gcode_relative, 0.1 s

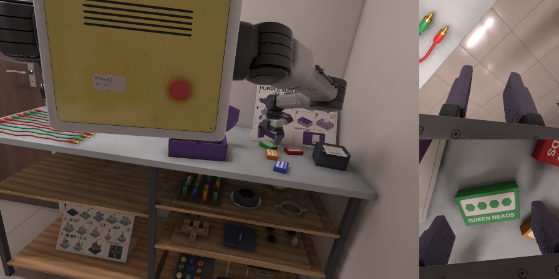R 572 -471 48, 0 1 -100, -87 -49 0, 94. L 372 344 161, 7 -16 -98, -92 -39 0, 40. Base. Camera -493 -80 415, 93 -10 -34, -7 -99 10

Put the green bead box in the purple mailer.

T1 G91 G1 X1.2 Y-1.4 Z-8.0
